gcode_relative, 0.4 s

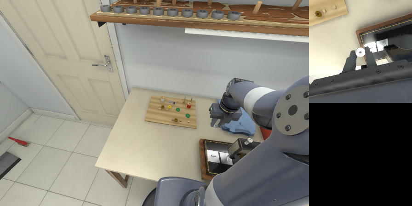R 401 -55 243, 0 0 -100, 4 -100 0, 25. Base. Camera 18 169 766, 65 13 -74, 20 -98 0

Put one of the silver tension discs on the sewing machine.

G91 G1 X-23.0 Y-79.1 Z44.2 A0.0 B0.0 C0.0 S20.0
